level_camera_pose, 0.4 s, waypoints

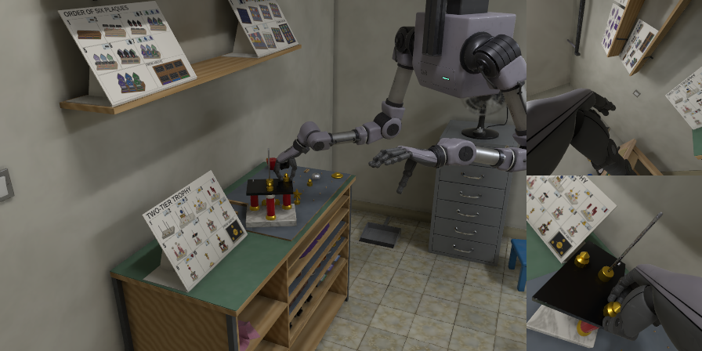R 63 795 1892, 1 100 0, -98 1 18, 23, tips 15 27 124, 22 65 125, 5 66 125, -11 40 61, -27 38 56. L 331 548 1281, -71 65 -26, 68 73 -1, 96, tips 15 12 123, 26 -105 124, 5 -106 125, -16 -106 122, -40 -102 103. Base. Camera 975, -2 38 92, 100 4 0
R516699723501600500402501518023t500500500i500500500m500500500r500500500l500500500 L583637570429565474568573499096t500500500i500500500m500500500r500500500l500500500 B500500500

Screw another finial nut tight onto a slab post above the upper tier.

R516699723500600500411501545004t503531488i499485495m500487494r500500501l500500502 L583637570429565474568573500096
